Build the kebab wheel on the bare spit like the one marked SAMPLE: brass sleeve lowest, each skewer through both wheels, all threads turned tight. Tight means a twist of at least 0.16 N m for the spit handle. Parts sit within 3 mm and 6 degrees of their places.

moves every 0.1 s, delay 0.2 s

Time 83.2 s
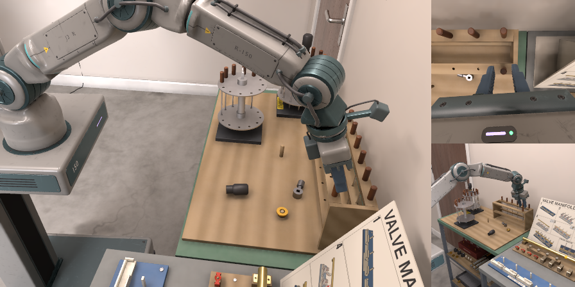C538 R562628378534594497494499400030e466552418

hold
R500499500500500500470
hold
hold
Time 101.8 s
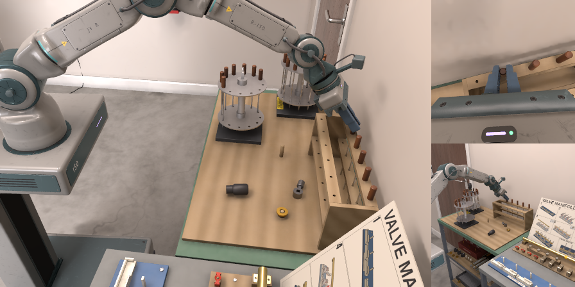C538 R588629432562576479469499405011e469554450

hold
R500488500
R500474500
R500459500
R499452500
R500447500
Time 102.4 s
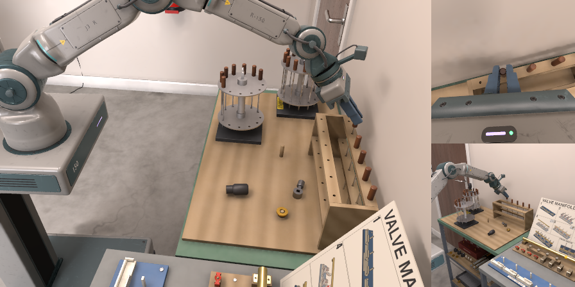C538 R588620432562576479469499405011e467550450

R500446499
R500447499
R498448500
R488455507500501500500
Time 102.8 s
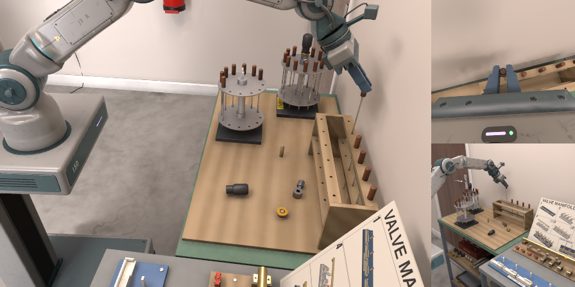C538 R588597431562576479469499405011e464545447

R476464514500502500500
R464479520500504500500
R457492523500505500500
R454499525500505500500
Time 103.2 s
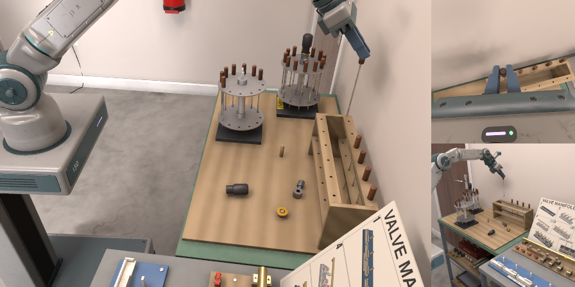C538 R579581437562575477466499406011e455534451

R453499525500505501500
R453499525500505501500
R453499525500505500500
R453499525500505500500
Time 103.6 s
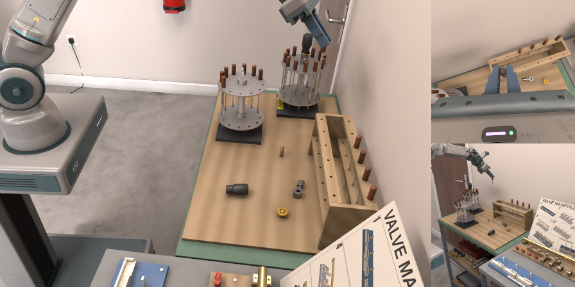C538 R559581448560575473459500409011e437522460

R453498525500504501500
R454499525500504501500
R454499525500505501500
R454499526500505500500
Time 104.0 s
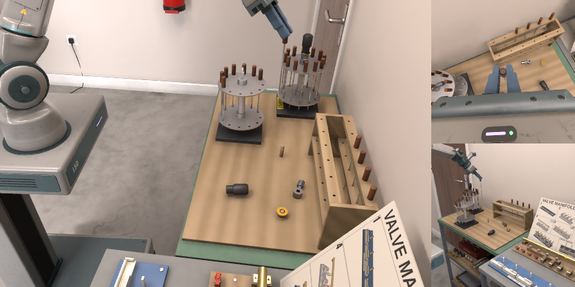C538 R539580459558575470454500411011e421514463

R454499525500505500500
R457503523500505501500
R463507520500504501500
R477514513
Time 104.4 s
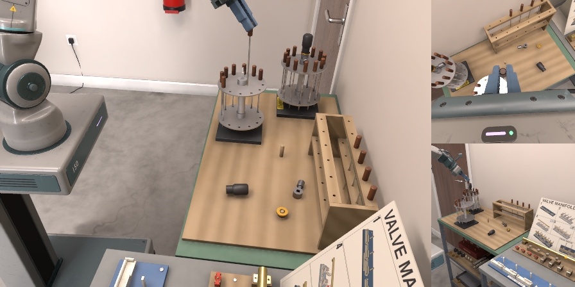C538 R520581469556576466448501415011e408509462

R489517506500501500500
R497512502
R500505501
hold
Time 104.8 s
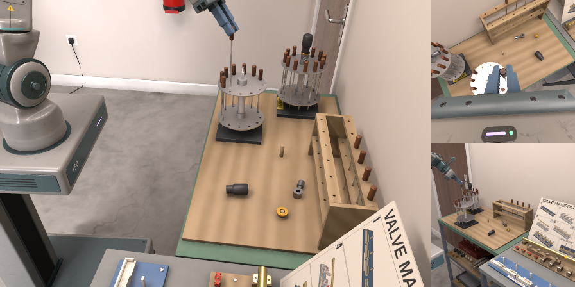C538 R513586473555576465446500416011e405509462

hold
R500504499
R499508499
R500514499
R500521500
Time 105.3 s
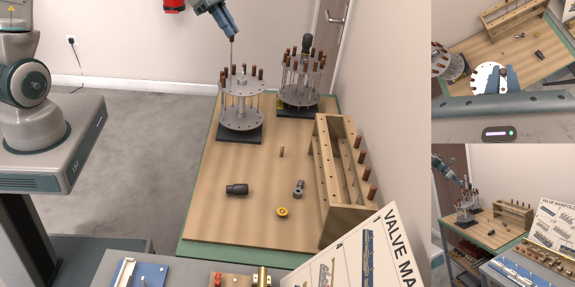C538 R513588473555576465446500416011e406509463

R500532500
R500540500
R500545500
R500543499
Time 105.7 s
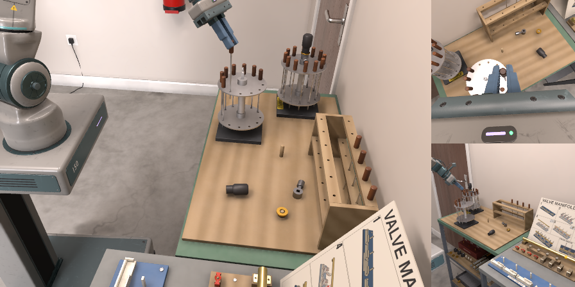C538 R513599473555576465446500416011e409512469

R500534499
R499523500
R499518500
R500518500
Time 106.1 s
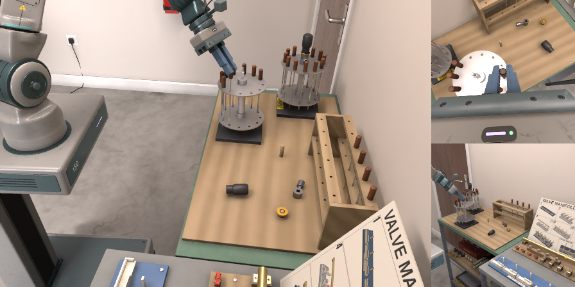C538 R513615473555576465446500416011e414517477

R500516500
R500512500
R499506500
hold
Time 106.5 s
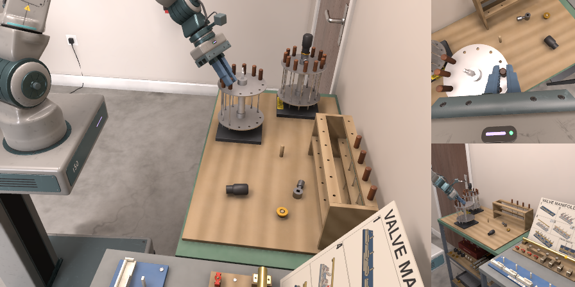C538 R513622473555576465446501416011e416520482

R500500500
hold
R500500500500500500510
R500500500500500500508
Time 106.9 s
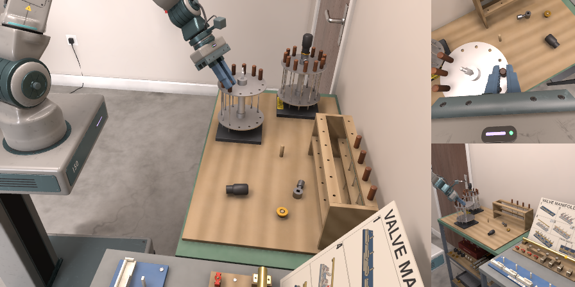C538 R513623473555576465446501416011e416520482

hold
hold
R500498500
R500487500
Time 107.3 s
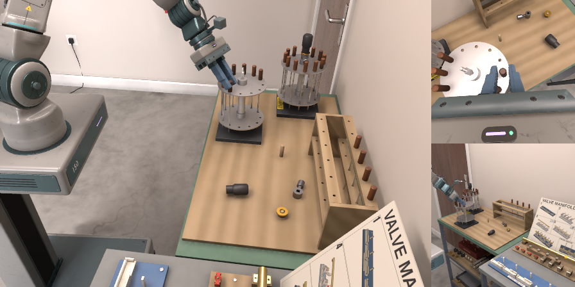C538 R513623473555576465446500416019e416520482

R500474500
R501461498
R505456495500500500511
R519468486
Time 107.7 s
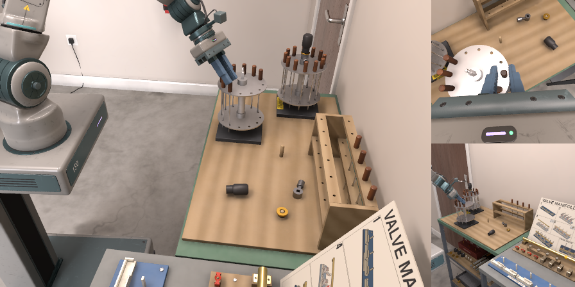C538 R513616473555576465446500416019e413515475

R533486476
R541501470
R542507469
R542509468
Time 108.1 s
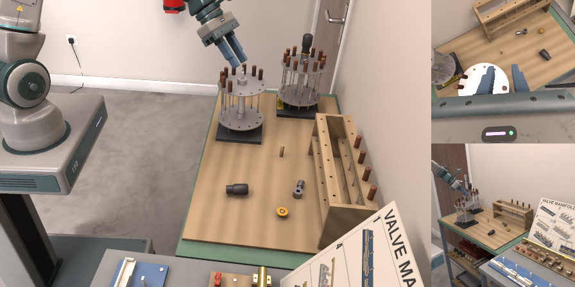C538 R523605466555576465446500416030e418515470

R542510469
R541510469
R541509469
R541509468
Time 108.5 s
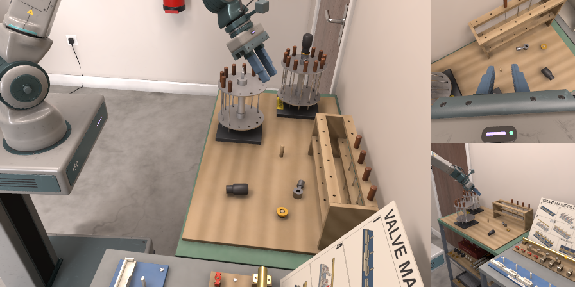C538 R541609452555576465446500416030e434522468

R542509469
R542509469
R541509469
R541510469
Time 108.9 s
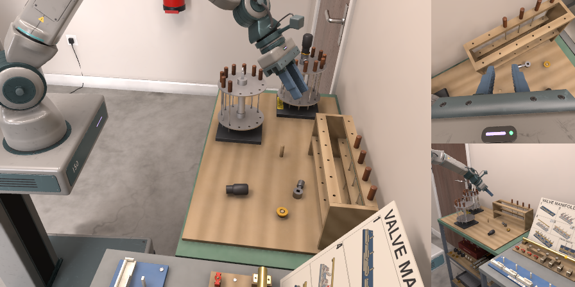C538 R558613439555576465446500416030e449531461

R541510469500500500500
R539512471
R535515474
R525518481
